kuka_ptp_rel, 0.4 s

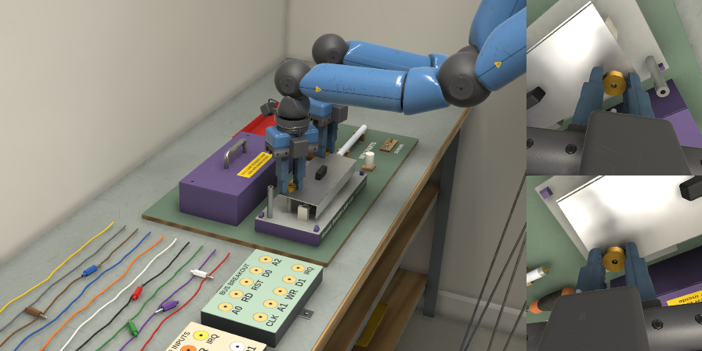R joints -2 10 94 0 -104 -133, 497 -202 110, 0 0 -100, 71 70 0, 23. L joints -26 39 49 0 -88 133, 591 -37 110, 0 0 -100, 96 29 0, 23. Torso joints 819. Base. Camera 788 1435 873, -9 -89 -45, -100 8 2

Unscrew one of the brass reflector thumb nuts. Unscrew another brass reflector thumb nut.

R: PTP_REL {A1 0.11, A2 -0.14, A3 0.01, A4 0.02, A5 0.13, A6 -0.28}
R: GRIP(33.3)
L: PTP_REL {A1 -0.03, A2 0.06, A3 -0.10, A4 -0.07, A5 0.00, A6 0.30}
L: GRIP(38.5)
